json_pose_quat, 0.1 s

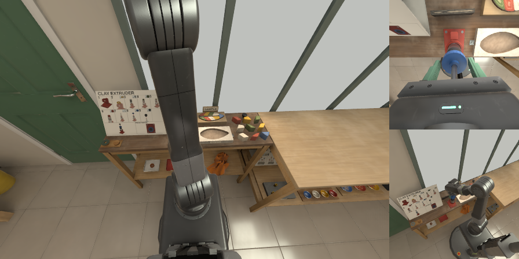R 452 53 200, 0 0 -100, 9 -100 0, 68. Base. Camera -91 -3 717, 66 -3 -75, -4 -100 0
{"arm": {"position": [0.452, 0.053, 0.200], "rotation": [0.000, 0.999, 0.045, 0.002], "gripper": 0.068}, "base": [0.000, 0.000, 0.000]}

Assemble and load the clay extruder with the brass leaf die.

{"arm": {"rotation": [0.000, 0.999, 0.043, 0.002], "gripper": 0.050}}
